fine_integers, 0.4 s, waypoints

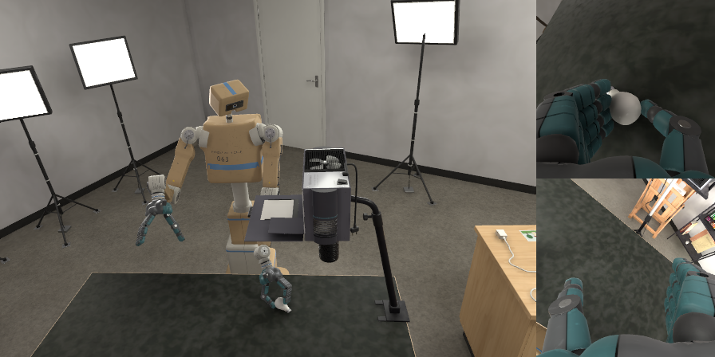R 695 -235 499, 67 14 -73, 52 -80 32, 156, tips 0 -96 181, 43 93 184, 14 93 184, -14 93 184, -43 93 184. L 636 279 39, 63 36 -69, 17 -93 -33, 49, tips 0 39 179, 43 -36 183, 14 -36 183, -14 -36 183, -43 -36 183. Camera 1997 499 1524, -87 -14 -48, -11 99 -9
69514,-23495,49930,26663,9590,11022,15640,0,-9584,18062,4273,9287,18367,1425,9287,18367,-1424,9287,18367,-4273,9287,18367,63576,27948,3922,-25897,-588,-9686,4902,0,3876,17943,4273,-3605,18325,1424,-3606,18324,-1424,-3611,18326,-4273,-3601,18324

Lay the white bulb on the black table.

69555,-23413,49925,26661,9601,11004,15640,0,-9581,18064,4273,9284,18368,1424,9284,18368,-1424,9284,18368,-4273,9284,18368,63572,27945,3610,-25935,-580,-9651,3431,0,2323,17560,4273,-2775,18124,1424,-2776,18124,-1424,-2679,18125,-4273,-2772,18123
